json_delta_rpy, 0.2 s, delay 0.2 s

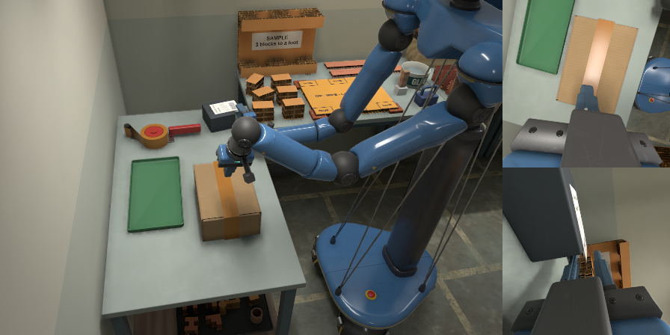R 570 -446 75, 20 -98 0, 0 0 100, 28. L 704 100 231, 16 -38 -91, -99 -7 -14, 0. Base. Camera 838 1000 1048, -17 -73 -66, -98 20 3

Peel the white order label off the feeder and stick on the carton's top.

{"right": {"position": {"x": 1.7, "y": -9.1, "z": -0.1}}}
